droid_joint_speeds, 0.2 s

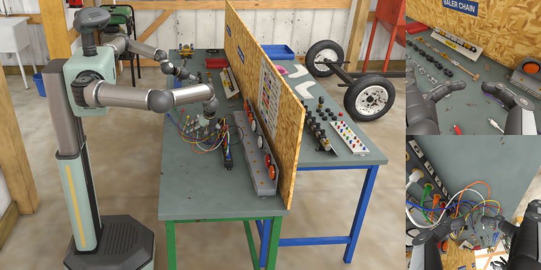R joints 94 29 -103 83 -57 22 -24, 599 -48 145, -4 46 -89, -99 11 9, 25, tips 0 -23 129, 23 100 131, 0 20 131, -23 100 131. L joints 65 87 -76 125 -42 -63 -134, 562 516 227, 73 50 -47, 57 -82 1, 25, tips 0 23 129, 23 -102 129, 0 -20 131, -23 -103 129. Torso joints 821. Base. Camera 481 -1688 1057, 5 87 -49, 100 -6 0

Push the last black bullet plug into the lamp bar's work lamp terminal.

[0.00, 0.01, 0.00, 0.01, 0.00, 0.00, 0.00, 0.80, 0.000, 0.000, 0.000, 0.000, 0.000, 0.000, 0.000, 0.000, 0.000, 0.000, 0.000, 0.000, 0.00, 0.00, 0.01, 0.01, -0.03, -0.01, 0.02, 0.80, 0.000, 0.000, 0.000, 0.000, 0.000, 0.000, 0.000, 0.000, 0.000, 0.000, 0.000, 0.000, 0.000, 0.037, 0.306, -0.01]
